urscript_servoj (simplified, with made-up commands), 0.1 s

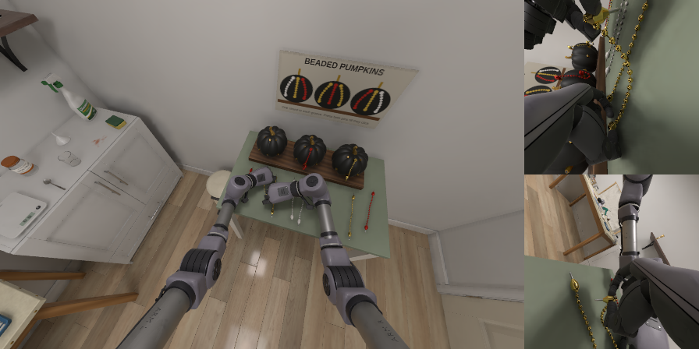R joints 24 1 62 -122 86 58, 527 -30 867, 32 38 -87, -36 89 26, 1, tips 14 34 108, 22 56 109, 5 45 63, -12 44 55, -28 41 50. L joints 32 -9 36 -119 36 44, 667 -15 823, 68 -6 -73, -8 99 -15, 10, tips 15 -29 108, 23 -64 109, 5 -43 74, -11 -40 66, -27 -38 59. Torso joints 575. Base. Head 0 60. Camera 227 0 1592, 50 0 -87, 0 -100 0
right: servoj([0.4106, 0.0092, 1.0903, -2.1248, 1.4994, 1.0047])
right: rq_move(252)
right: set_thumb([0.014, 0.034, 0.108])
right: set_index([0.022, 0.056, 0.109])
right: set_middle([0.005, 0.045, 0.063])
right: set_ring([-0.012, 0.044, 0.055])
right: set_little([-0.028, 0.041, 0.050])
left: servoj([0.5571, -0.1591, 0.6323, -2.0850, 0.6320, 0.7600])
left: rq_move(228)
left: set_thumb([0.015, -0.029, 0.108])
left: set_index([0.023, -0.064, 0.109])
left: set_middle([0.005, -0.043, 0.074])
left: set_ring([-0.011, -0.040, 0.066])
left: set_little([-0.027, -0.038, 0.059])
set_torso([0.575])
set_base([0.000, 0.000, 0.0000])
set_head([0.0016, 1.0461])

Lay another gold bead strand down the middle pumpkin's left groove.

right: servoj([0.4091, 0.0092, 1.0931, -2.1250, 1.5004, 1.0063])
right: rq_move(255)
right: set_thumb([0.016, 0.041, 0.105])
right: set_index([0.021, 0.050, 0.106])
left: servoj([0.5574, -0.1595, 0.6199, -2.0762, 0.6262, 0.7461])
left: set_middle([0.005, -0.043, 0.075])
left: set_ring([-0.012, -0.040, 0.066])
